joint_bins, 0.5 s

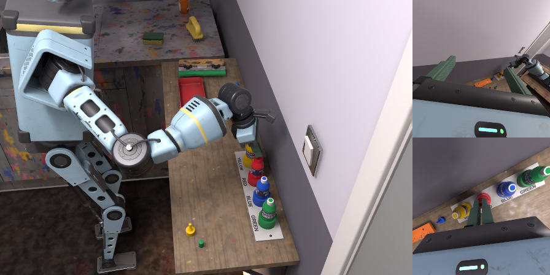R joints 65 60 -41 91 -122 89 40, 539 -482 1041, 36 -14 -92, -36 -93 0, 6. L joints 85 75 -55 126 91 -25 -165, 473 210 1313, 68 -73 -11, -72 -68 13, 110. Torso joints 504. Base. Camera 178 -1293 1898, 18 72 -68, 97 -24 0

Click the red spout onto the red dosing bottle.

125 128 127 128 127 125 129 1 128 128 128 128 128 128 128 255 128 128 128 128
